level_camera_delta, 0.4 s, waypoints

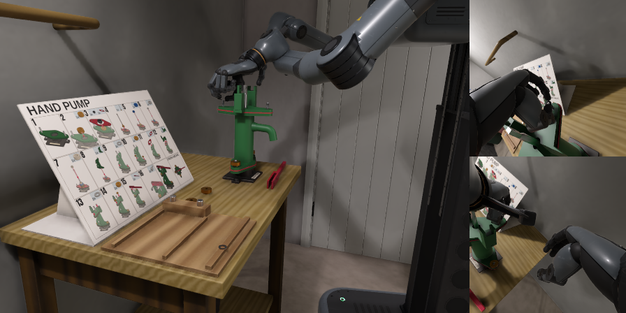R 55 60 1212, 0 99 -17, -100 0 1, 38, tips 17 19 123, 26 74 125, 6 74 125, -13 40 66. L -35 108 1032, -24 97 -4, 88 24 41, 2, tips 17 -32 108, 25 -56 109, 6 -45 63, -13 -42 57. Base. Camera 326, 0 26 97, 100 -1 0

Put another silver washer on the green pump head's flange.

R500500500t500500500i500500500r500500500 L499502500502500496498t501493496i500504498m500500501r500499499 B500500500
